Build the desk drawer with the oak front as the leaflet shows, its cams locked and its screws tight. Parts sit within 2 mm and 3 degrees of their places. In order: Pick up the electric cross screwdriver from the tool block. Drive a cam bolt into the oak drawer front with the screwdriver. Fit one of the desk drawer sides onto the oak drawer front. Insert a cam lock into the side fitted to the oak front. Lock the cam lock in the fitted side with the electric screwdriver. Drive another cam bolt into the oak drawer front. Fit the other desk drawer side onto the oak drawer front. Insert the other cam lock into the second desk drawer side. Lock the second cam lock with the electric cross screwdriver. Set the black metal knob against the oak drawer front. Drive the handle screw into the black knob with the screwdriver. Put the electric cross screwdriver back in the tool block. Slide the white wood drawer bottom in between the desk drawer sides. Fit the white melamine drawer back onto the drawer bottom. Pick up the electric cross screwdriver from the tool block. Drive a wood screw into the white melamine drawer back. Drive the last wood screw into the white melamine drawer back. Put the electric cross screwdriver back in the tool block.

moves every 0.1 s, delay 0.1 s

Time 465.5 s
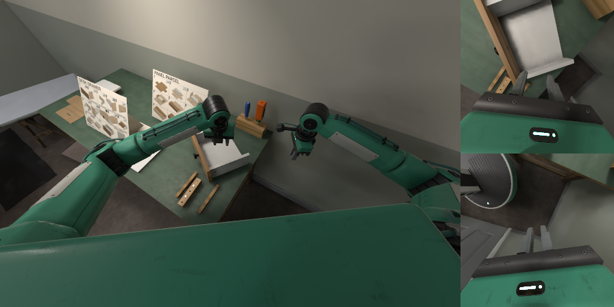C555 R566638342500600497505503600016e639596288 L489632355501598519600500494042e404600313 E494555

R499526499e499524500 L499526499e500524499
R499524499e499524500 L499524499e500523499
R499521499e499523501 L499521499e501521500
R499519499e499521501 L499518499e501520501
R499518498e499521501 L499517498e501520501
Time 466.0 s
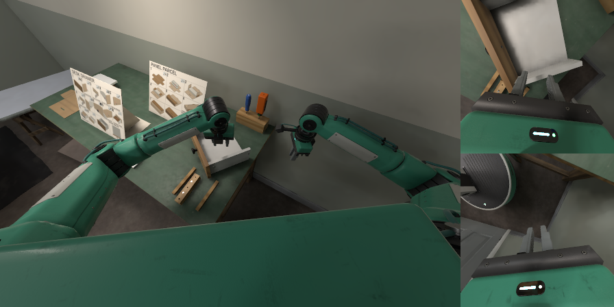C555 R566639342500600497505503600016e639596288 L489633355501598519600500494042e404601312 E494555

R499513499e499520502 L499513499e501518502
R499505499
hold
L499499498
hold
